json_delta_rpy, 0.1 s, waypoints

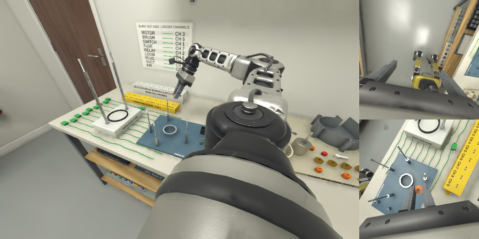R 329 -602 187, 35 31 -88, 65 -76 -1, 18. L 301 164 442, 0 0 -100, 0 -100 0, 110. Base. Head -66 38. Camera 76 -79 482, 32 -72 -62, -91 -41 0

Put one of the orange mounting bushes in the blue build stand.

{"right": {"position": {"x": -0.7, "y": -0.1, "z": -0.1}, "rotation": {"roll": -0.1, "pitch": -0.2, "yaw": 0.2}, "grip": 0.00}, "left": {"position": {"x": -2.0, "y": 0.9, "z": -0.1}, "rotation": {"roll": 0.0, "pitch": -0.1, "yaw": 0.0}}, "base": {"forward": 22.3, "left": 0.0, "turn_left": 0.1}, "head": {"pan": 0.8, "tilt": -0.2}}
